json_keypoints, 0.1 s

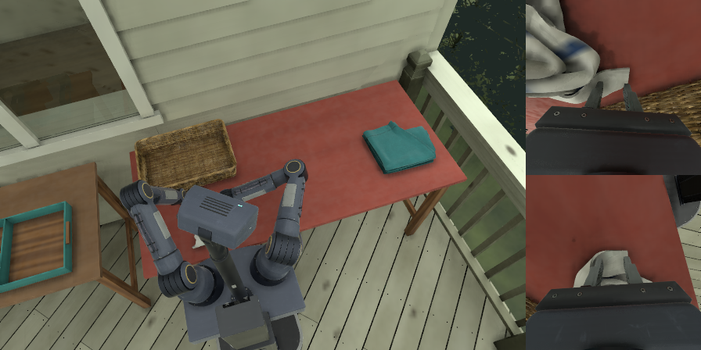R 364 -43 838, 0 0 -100, -89 45 0, 37. L 527 111 837, 33 -27 -91, 63 78 0, 37. Base. Camera -389 -88 2403, 52 -8 -85, -26 -96 -7
{"right": {"points": [364.0, -43.5, 958.0, 390.0, -55.7, 838.0, 338.8, -30.1, 838.0]}, "left": {"points": [487.7, 143.8, 945.8, 544.9, 133.4, 837.1, 509.1, 89.3, 837.3]}, "base": [0.0, 0.0, 0.000]}

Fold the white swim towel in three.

{"right": {"points": [364.1, -42.8, 953.4, 390.0, -55.0, 833.4, 338.8, -29.5, 833.4]}, "left": {"points": [487.8, 144.4, 941.1, 545.0, 134.1, 832.4, 509.2, 90.0, 832.6]}}
